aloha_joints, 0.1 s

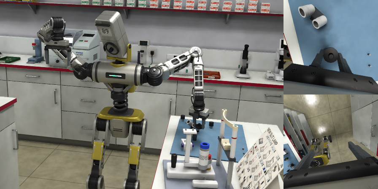R joints -5 132 43 103 -39 106 -140, 301 -269 483, 0 0 -100, 0 -100 0, 110. L joints 54 136 -100 131 -100 60 154, 38 505 105, -24 8 -97, 40 92 -2, 44. Torso joints 416. Base. Camera 2003 475 846, -95 -16 -28, -18 98 4
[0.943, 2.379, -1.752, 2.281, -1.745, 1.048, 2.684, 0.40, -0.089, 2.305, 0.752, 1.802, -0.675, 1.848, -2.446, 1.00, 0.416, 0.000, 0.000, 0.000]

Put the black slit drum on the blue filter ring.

[0.948, 2.283, -1.582, 2.252, -1.659, 1.174, 2.645, 0.31, -0.090, 2.306, 0.753, 1.799, -0.674, 1.850, -2.447, 1.00, 0.415, 0.000, 0.000, 0.000]
